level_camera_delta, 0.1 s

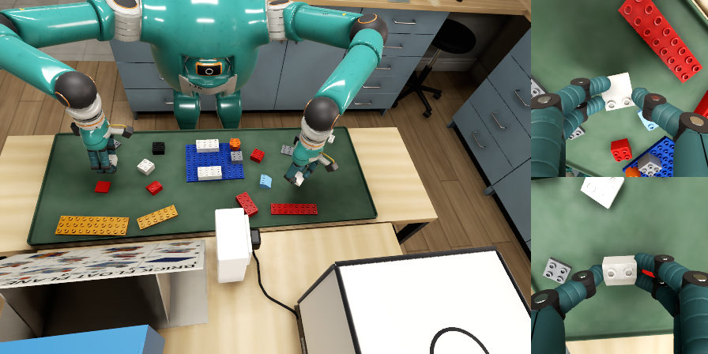R -315 714 485, 0 100 0, 8 0 -100, 27, tips 0 -22 145, 12 22 146, -12 22 146. L 178 709 474, 1 100 0, -72 0 -69, 23, tips 0 21 145, 12 -17 145, -12 -22 146. Base. Camera 778, 10 83 54, 99 -12 0

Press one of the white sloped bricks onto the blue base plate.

R492499481500494500485t500509497i500493498m500492498 L445497519501551501485t500495499i500501500m500507498 B500500500
